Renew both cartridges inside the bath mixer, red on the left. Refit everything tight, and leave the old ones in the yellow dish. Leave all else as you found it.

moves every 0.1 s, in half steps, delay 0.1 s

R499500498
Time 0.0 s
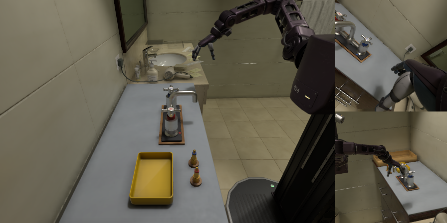C533 R544569482500600500400500502081t513490603i518589604m503590605r489590602l476588586e631510496

hold
Ri501500500r500491501l500498501
Rm501500500r500464495l502480506
Ri502500500m502500500r502446473l505455497
Rr502456456l506448473
R501498497l504467460
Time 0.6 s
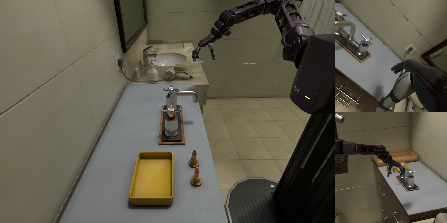C533 R544569482500600500400500502081t513490603i519589604m504590605r489554596l478566591e631511496

hold
Rl500500488
Rr500500498l500500496
R499496498r500501497
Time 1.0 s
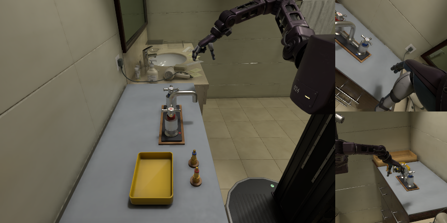C533 R544569482500600500400500502081t513489603i520589604m505590605r491533559l482532552e631510496

R499488498r500501497e500488500
R501474497e500474500
R500460496r500500499e501462502
R500450496e501458502
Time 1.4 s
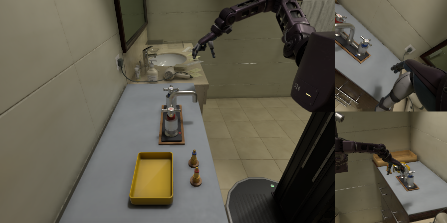C533 R544565482500600500400500502081t513489603i520589604m505590605r491534556l482532551e631508496

R499444498e503454501
R499444498e502452499
R499452498e500456500
R501456497e501458502
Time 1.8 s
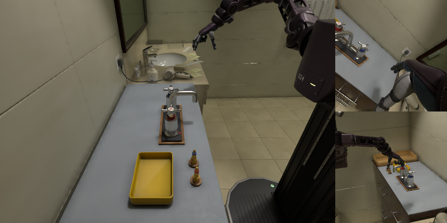C533 R544555482500600500400500502081t513489603i520589604m505590605r491534556l482532550e631499496

R501456497e501458502
R501454497e501456502
R499454498e500456500
R499458498e500458500
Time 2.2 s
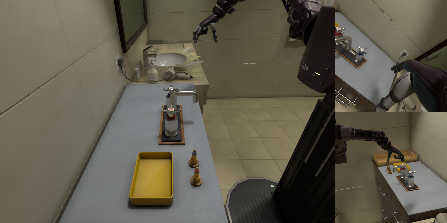C533 R544546482500600500400500502081t513489603i520589604m505590605r491534556l482532550e631490496

R499458498e501460502
R501456497e501458502
R501454497e501456502
R501454497e500456500
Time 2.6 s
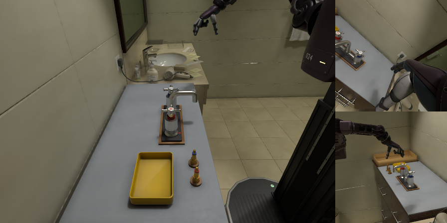C533 R544537482500600500400500502081t513489603i520589604m505590605r491534556l482532550e631481496

R498456497e498458501
R498460497e498460501
R499468498e498462504
R501480497e499474503
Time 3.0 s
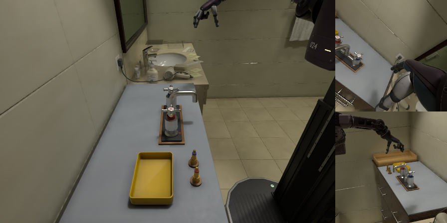C533 R544529482500600500400500502081t513489603i520589604m505590605r491534556l482532550e631473496

R501492497
hold
hold
hold
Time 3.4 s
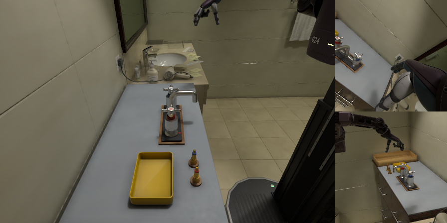C533 R544528482500600500400500502081t513489603i520589604m505590605r491534556l482532550e631469496

hold
B504501502
B516504509
B531509518
B544513524
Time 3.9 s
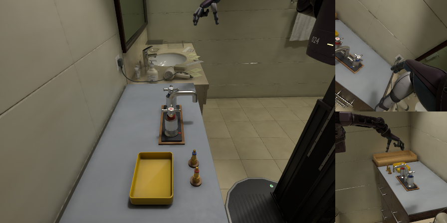C533 R542527481499600500400499501081t513489603i520589604m505590605r491534556l482532550e627469495

B549514527
B546513526
B536511521
B521506512
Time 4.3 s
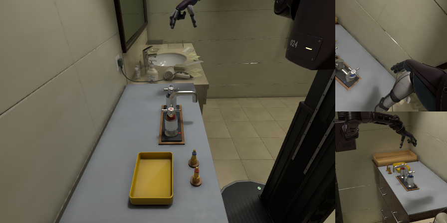C533 R513528467501600500400501493081t513489603i520589604m505590605r491534556l482532550e600469489

hold
hold
hold
hold
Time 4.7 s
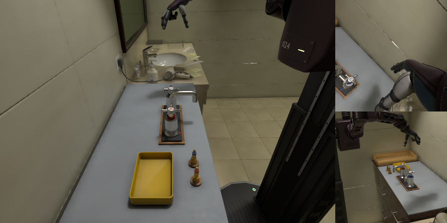C533 R507528463500600500400500491081t513489603i520589604m505590605r491534556l482532550e594469486

hold
hold
hold
hold
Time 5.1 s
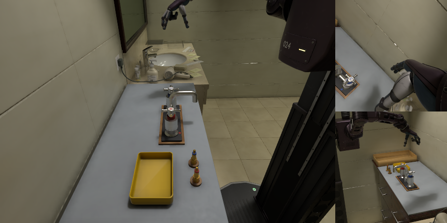C533 R507528463500600500400500491081t513489603i520589604m505590605r491534556l482532550e593469486

hold
hold
hold
hold
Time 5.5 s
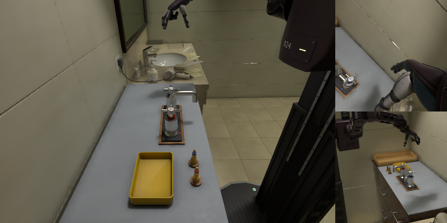C533 R508528463500600500400500491081t513489603i520589604m505590605r491534556l482532550e593469486

R498500501502498503500
R493500504504494507500
R489500509507490512500
R484500512513488518500e509520511
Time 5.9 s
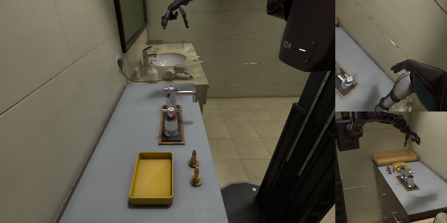C533 R507528464498600501401498490081t513489603i520589604m505590605r491534556l482532550e593470487

R479498515518484524500e510526513
R475498516520478528500e509532515
R472498515523472533500e511538517
R469496510528468537500e509544518
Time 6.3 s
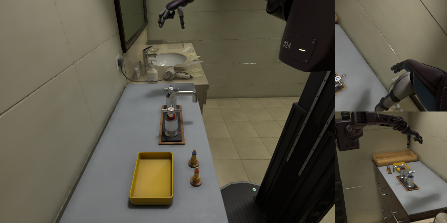C533 R503527467483598510404485478081t513489603i520589604m505590605r491534556l482532550e595474489

R467494499534464543500e506548517
R465492489538458547500e503552517
R464492475542452549500e499554517
R465490463546448551500e493560516
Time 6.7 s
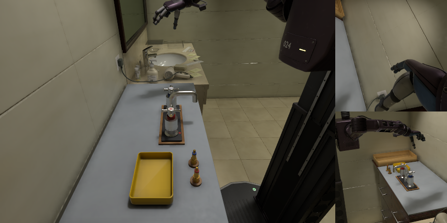C533 R495526469453585522419468451081t513489603i520589604m505590605r491534556l482532550e596483492

R470488444551444556500
R477488425556438560500
R484490406558432563500
R496492387561428564500
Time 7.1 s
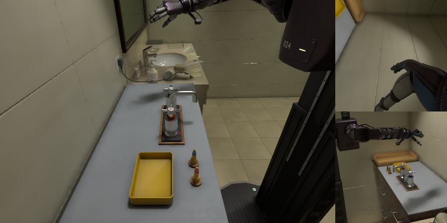C533 R488523459418553521458468415081t513489603i520589604m505590605r491534556l482532550e594495495

R509498370565424568500
R526506359568420571500
R542516359570416574500
R557532361572412575500
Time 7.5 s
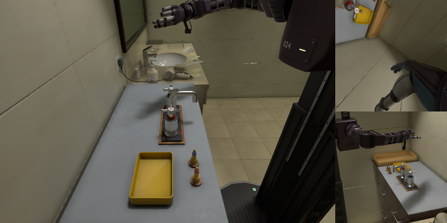C533 R488521438401514492507497400081t513489603i520589604m505590605r491534556l482532550e585505495

R566548372574410574500
R574562391576410573500e436526483
R574576414579410574500e435498482
R569584441580410573500e434470480
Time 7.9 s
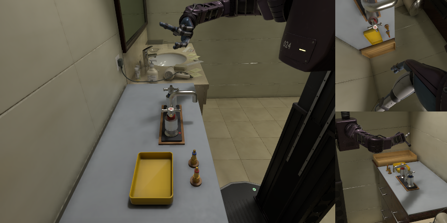C533 R502529407431484429548563439081t513489603i520589604m505590605r491534556l482532550e574512493

R559592470583410569500
R544590499584414563500
R526586526584420559500
R506572548582426553500
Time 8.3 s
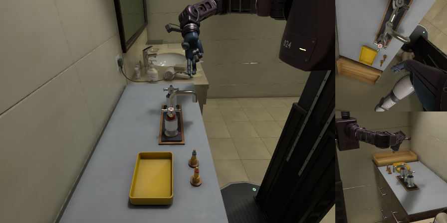C533 R516547399488513402523597510081t513489603i520589604m505590605r491534556l482532550e562508488

R488558564582432548500
R474540572580440545500
R463522577576446542500
R457506578570454537500
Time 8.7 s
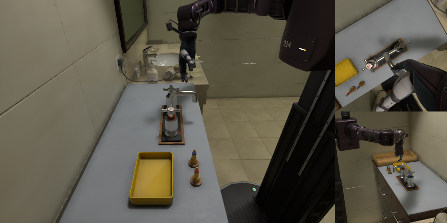C533 R516561412518564425474577559081t513489603i520589604m505590605r491534556l482532550e555507485

R455492575567462532500e481442484
R458482569560470529500e479368466
R461474559552476527500e486378466
R466470552544480522500
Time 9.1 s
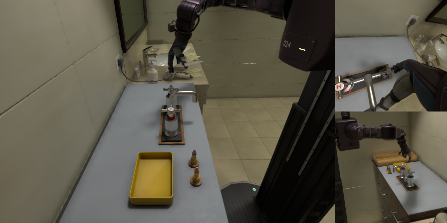C533 R507562428516592465442538572081t513489603i520589604m505590605r491534556l482532550e550496481

R475472539536486516500
R483480525525490510500
R491488515516496507500
R496496505507498503500
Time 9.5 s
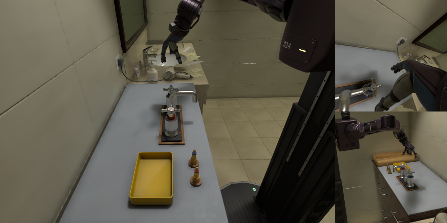C533 R502557438507599491431512572081t513489603i520589604m505590605r491534556l482532550e550485477

hold
hold
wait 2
R502498496
R503498493
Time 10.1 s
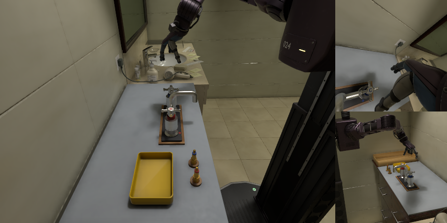C533 R501556439506600494430509571081t513489603i520589604m505590605r491534556l482532550e550485477

hold
hold
hold
R502524499501500502500t500504501i500495501m500495500
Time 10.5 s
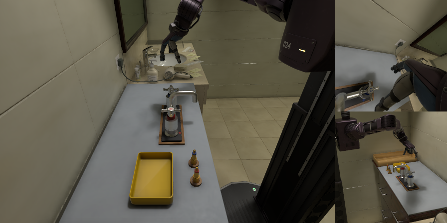C533 R501556438506600494431509571081t513489603i520589604m505590605r491534556l482532550e549485477

R502550499505500504500t500512501i500485501m500488500
R502574496506500506500t500511501m500488500e469526484
R502584496507500507500t500513500i500489500m500488500e464532480
R502580496506500506500t500504500i500499500m500498500r500500499
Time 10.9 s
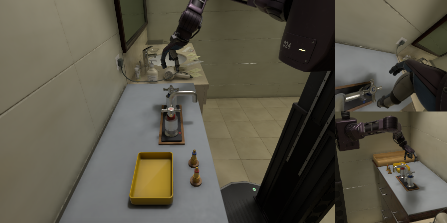C533 R501566438504600497430505572064t513500605i520575605m505578605r491534556l482532550e546488475

R502570499506500506500t501520499i499491500m500490499r500500498l501501498
R502552499t500507500i500498500m500497500r500500499l500501500
R503536498t501523497i499489499m500489498r500501498l500501499
R503518498501500502500t499494500i501502500m500500501r500500501l500500501
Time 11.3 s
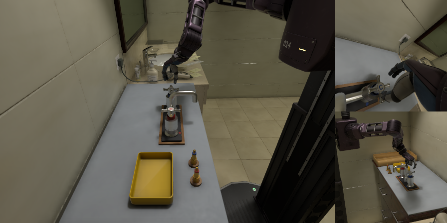C533 R501579438501600500430501572043t513514604i519569606m505570605r491534555l482533550e540495472

Rm500501500
Rm500504501
hold
hold
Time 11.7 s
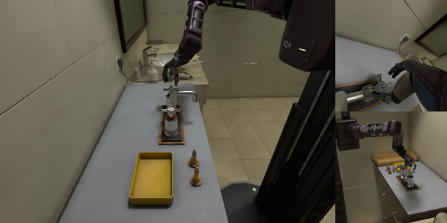C533 R501581438500600500430500572049t512509605i520570606m505571605r492534556l482533550e539497471

hold
hold
R499498498
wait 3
R502522499
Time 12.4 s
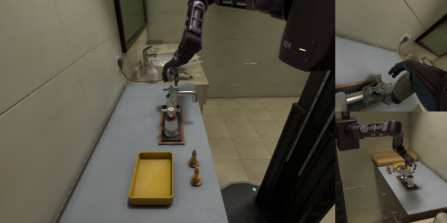C533 R501581438500600500430500572050t512508605i520571606m505571605r492534556l482533550e539497471

R503544498
R502552496
R501542497
R501524497
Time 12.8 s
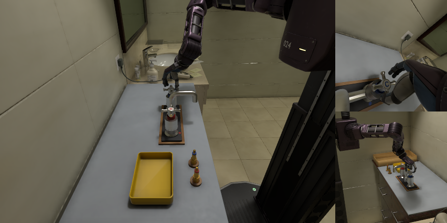C533 R501588438500600500430500572050t512508605i520571606m505571605r492534556l482533550e537501469

R503510498
hold
hold
hold
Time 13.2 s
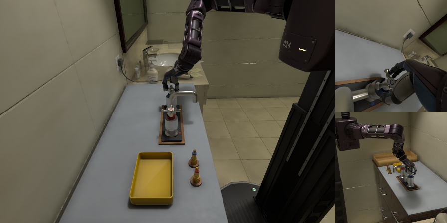C533 R501591438500600500430500572050t512508605i520571606m505571605r492534556l482533550e536503469

Rt500505500i500495500m500495500
R501498497
Rt500505500m500495500
Rt500504500i500495500m500495500
Rt500504500i500494500m500495500
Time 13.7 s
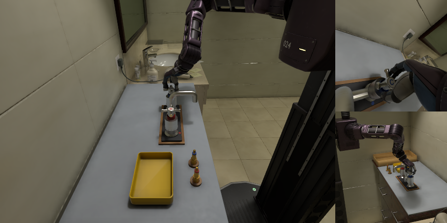C533 R501591438500600500430500572040t512513605i520566606m505566605r492534556l482533550e536503468

Rt500504500i500494500m500495500
Rt500504500i500494500m500495500
Rt500504500i500494500m500495500
Rt500504500i500494500m500495500
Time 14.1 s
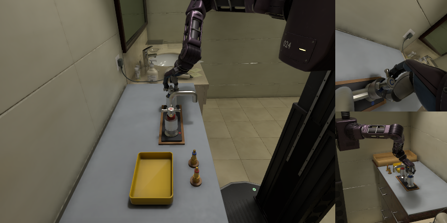C533 R501591438500600500430500572029t512518605i520559606m505559605r492534556l482533550e536503468

Rt500505500i500499500m500495500
Rt500505500m500494500
Rt500501499i499498499m500499499
Rt501509498i499490498m500495498r500500499l500500499
Rt502519494i498485496m500491495r500500497l500500498
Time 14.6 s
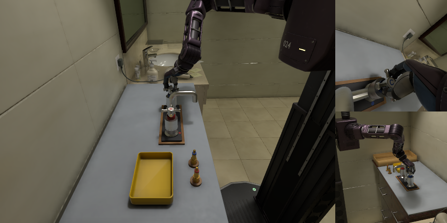C533 R501591438500600500430500572023t512521605i520558606m505555606r492534556l482533550e536503468

Rt503526491i498484495m499487494l501500498
Rl501500498
R502494499t502525491m499488495r500500498l501501498
R501490502r500500498
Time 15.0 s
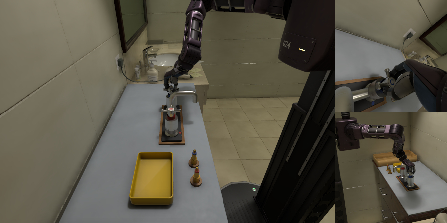C533 R501591438500600500430500572017t513524604i519554605m505554605r492533553l482533548e536503468

R502486503r500500498l500500498
R502484503t502525490r500500498l500500498
R503488505
R500492504t501518494i499491498m500493497r500500498l500500498
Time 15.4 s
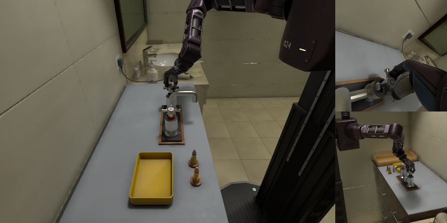C533 R501589439500600500430500571017t512524604i519553605m505553605r492533551l482534546e537502469

Rt502520493i499490497m500492496r500501498
R501492502t502523492i499489497m499490496l500501498
R503490501t503526490i499488496m499489495
R502490499r500501499
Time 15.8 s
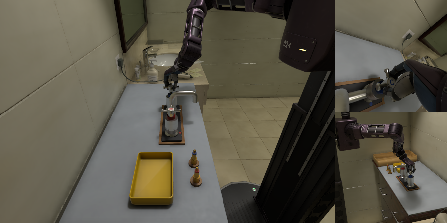C533 R501588439500600500430500572017t512523604i520553605m505553605r492534548l482534543e538501470

Rt502518494i499492497m500493497l500501499
R501496494
Rr500501499
Rm499492497
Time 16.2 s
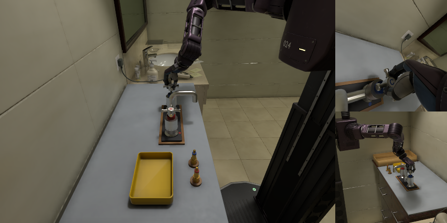C533 R501587439500600500430500572017t512524604i520553605m506553605r492535547l482535542e538501470

hold
R498496497t502516495e497492495
R481482484t502514496i499493498m499493497
R459472469t502513497i499494499m500494498
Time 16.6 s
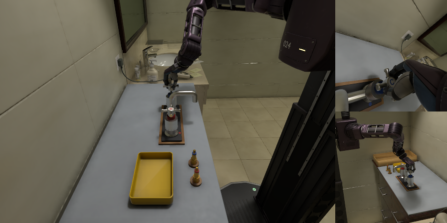C533 R500587439500600500430500571017t512524604i520553605m505553605r492536547l482535542e537500470

R433488452t502512497m500495498
R416518441499500498500t502513496m500494498
R415552439t502515496i499493498
R423576444497500499500t502516495i499492497m499493497
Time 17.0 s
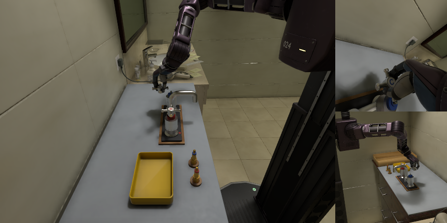C533 R487587430501600500430501572018t512523604i520553606m506553605r492536547l482535542e530500460

R434590451t501515495e468586433
R440594457i499493498e478596434
R452590464t501515496m500494498e490596443
R462582472e500584446
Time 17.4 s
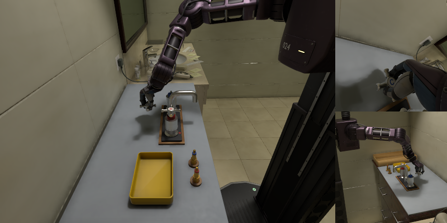C533 R473605420502600499430502572017t512523604i520553605m505553605r492536547l482535542e523515446

R481566484
R493550493
R502526499
R502510499
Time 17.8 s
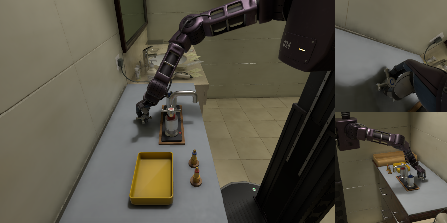C533 R469617417502600499430502572017t512523604i520553605m506553605r492536547l482535542e523528437

R503500501500500500500
hold
Rt503514496
Rt501507498i499497499m499497499
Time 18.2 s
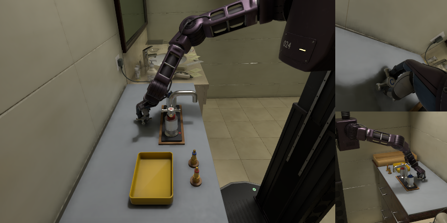C533 R469617417502600499430502572017t512523604i520553605m506553605r492536547l482535542e523529436

R502498499500502500500t499500500i500500501m500499500
Rt500498500i500502500m500502500
R502500499500502500500t500496500i500504500m500504500
R502500499500502500500t500490500i500512499m500512500r500500501l500500501
